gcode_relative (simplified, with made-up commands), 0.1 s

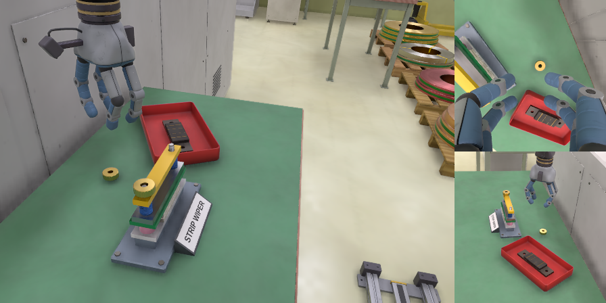R 855 -313 153, 1 1 -100, 86 -51 0, 40, tips 18 -28 146, 18 28 147, -18 28 146, -18 -28 146. Base. Camera 578 185 433, 12 -83 -54, -98 -19 6

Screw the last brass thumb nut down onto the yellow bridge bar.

G91 G1 X6.0 Y-6.7 Z-17.2 A-0.2 B0.3 C7.1 S40.1
